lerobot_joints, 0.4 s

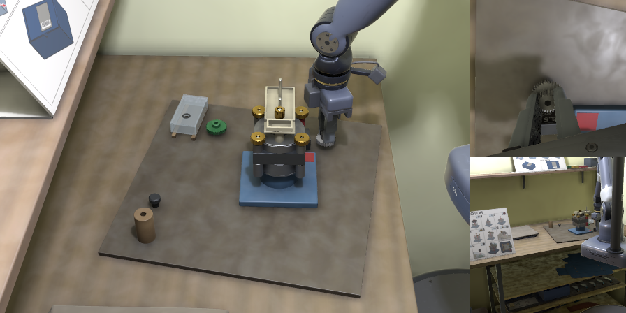R joints 44 37 108 0 35 -40, 322 -254 44, 0 0 -100, 7 100 0, 17. Torso joints 476. Camera 823 742 942, -23 -72 -65, -95 32 -2
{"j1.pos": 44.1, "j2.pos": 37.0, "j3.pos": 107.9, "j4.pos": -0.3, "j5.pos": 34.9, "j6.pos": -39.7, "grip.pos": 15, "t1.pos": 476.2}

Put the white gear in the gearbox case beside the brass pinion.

{"j1.pos": 41.2, "j2.pos": 25.1, "j3.pos": 103.1, "j4.pos": -0.3, "j5.pos": 51.6, "j6.pos": -43.7, "grip.pos": 0, "t1.pos": 476.2}
